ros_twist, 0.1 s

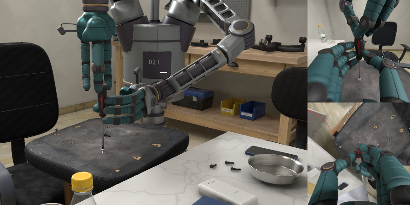R 839 -262 216, 0 0 -100, -99 -11 0, 25, tips 0 -27 232, 37 13 235, 0 26 234, -37 18 235. L 828 -238 122, 74 -67 -1, -67 -74 0, 18, tips 0 25 232, 37 -26 234, 0 -21 235, -37 -14 234. Camera 2074 -178 461, -97 8 -25, 8 100 1

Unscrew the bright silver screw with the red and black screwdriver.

right_twist: {linear: {x: 0.000, y: 0.000, z: 0.000}, angular: {x: 0.00, y: 0.00, z: 0.00}}
right_gripper: {position: 0.024}
right_thumb: {thumb_x: 0.000, thumb_y: 0.013, thumb_z: -0.009}
right_index: {index_x: 0.000, index_y: 0.000, index_z: 0.000}
right_middle: {middle_x: 0.000, middle_y: 0.000, middle_z: 0.000}
right_ring: {ring_x: 0.000, ring_y: -0.014, ring_z: -0.004}
left_twist: {linear: {x: 0.000, y: 0.000, z: 0.000}, angular: {x: 0.00, y: 0.00, z: 0.00}}
left_gripper: {position: 0.003}
left_thumb: {thumb_x: 0.000, thumb_y: 0.000, thumb_z: 0.000}
left_index: {index_x: 0.000, index_y: 0.000, index_z: 0.000}
left_middle: {middle_x: 0.000, middle_y: 0.000, middle_z: 0.000}
left_ring: {ring_x: 0.000, ring_y: 0.000, ring_z: 0.000}
